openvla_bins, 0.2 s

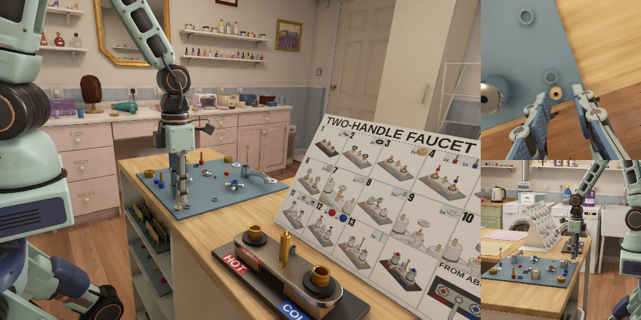R -157 86 699, -2 95 30, 50 27 -82, 31. Base. Camera 362, 3 -95 -31

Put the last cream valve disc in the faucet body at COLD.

124 132 133 128 128 128 57 128 128 128
